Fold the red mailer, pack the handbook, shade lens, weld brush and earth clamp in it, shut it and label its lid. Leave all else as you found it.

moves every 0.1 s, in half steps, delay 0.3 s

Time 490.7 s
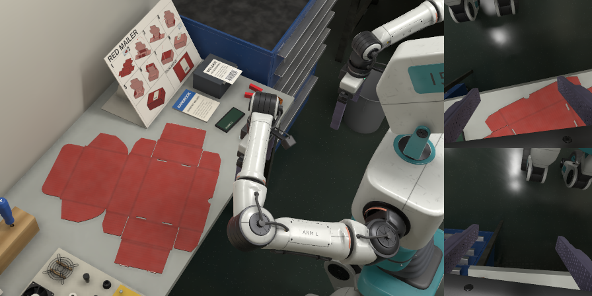C551 R613824552500600500447500415128e681738580 L541817486500600500447500415128e534767413

hold
R500494500 L500494500
R500480500e500482500 L500482500e500482500
R500464500e500464500 L500464500e500464500
R500454500e500456500 L500452500e500454500
R500450500e502456499 L500450500e502454501
R500452500e502458499 L500454500e500456500
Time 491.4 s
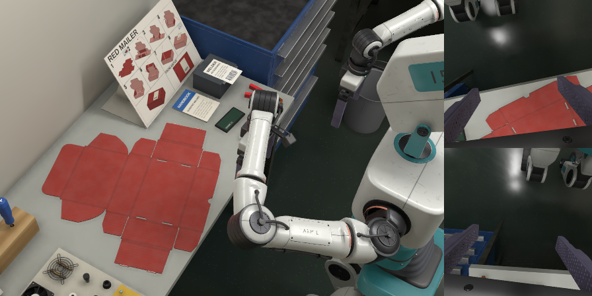C551 R613821552500600500447500415128e681736580 L541813486500600500447500415128e534765413

R500462500e500460500 L500462500e500460500
R500476500e495462503 L500474500e498466499
R500490500
hold
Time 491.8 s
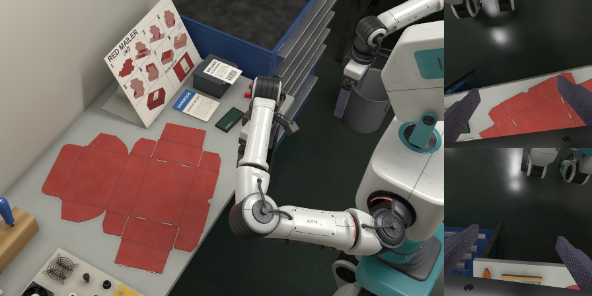C551 R613810552500600500447500415128e681727580 L541803486500600500447500415128e534755413

hold
hold
hold
B500500501
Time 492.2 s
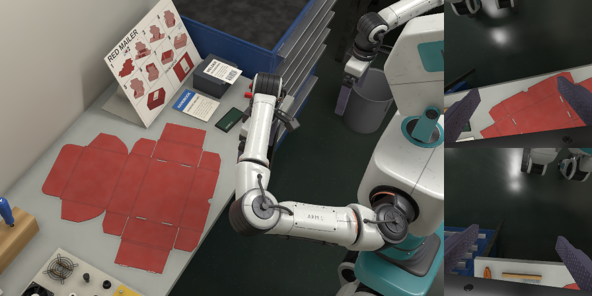C551 R613808552500600500447500415128e681722580 L541801486500600500447500415128e534751413

B500500507
B500500516
B500500526
B500500536
L501500498 B500500546
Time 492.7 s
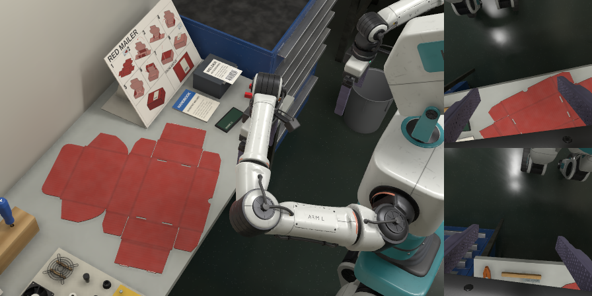C551 R613808552500600500448500415128e680722580 L541801485500600500448500415128e535751412

R498500499 B500500554
B500500561
L499500498 B500500567
R501500498 B500500572
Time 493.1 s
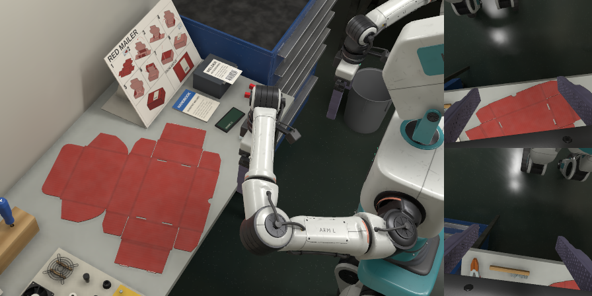C551 R604808548500600500457500410128e668722583 L540801474500600500457500410128e541751401

B500500575
B500500578
B500500579
B500500579
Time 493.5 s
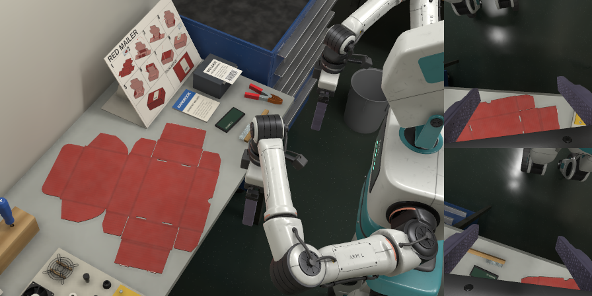C551 R588808537500600500476500403128e644722584 L541801451500600500476500403128e556751380

B500500578
B500500575
B500500570
B500500565
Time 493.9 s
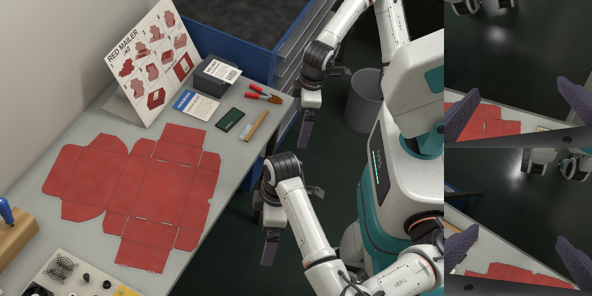C551 R574808520500600500500500400128e616722579 L548801425500600500500500400128e580751360

B500500558
B500500551
B500500542
L499498502 B500500533
